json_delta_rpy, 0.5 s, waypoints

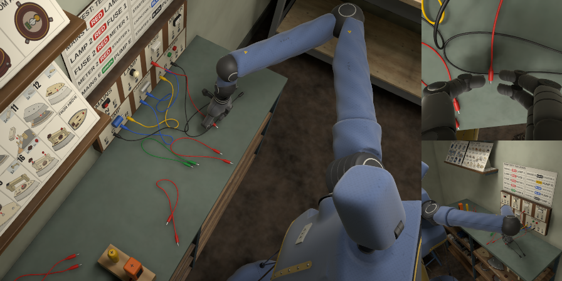R 577 -509 39, 9 -3 -100, -32 -95 0, 23, tips 0 -23 159, 15 22 160, -15 22 160. Base. Camera 353 367 1489, 12 -47 -87, -92 -37 7

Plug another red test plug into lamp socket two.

{"arm": {"position": {"x": 8.7, "y": -3.1, "z": -33.1}, "rotation": {"roll": -0.8, "pitch": -3.7, "yaw": 1.5}, "thumb": {"thumb_x": 0.0, "thumb_y": -0.2, "thumb_z": 0.3}, "index": {"index_x": 0.0, "index_y": 0.8, "index_z": 0.1}, "middle": {"middle_x": 0.0, "middle_y": 0.2, "middle_z": 0.1}}, "base": {"forward": 0.2, "left": 0.0, "turn_left": 0.0}}
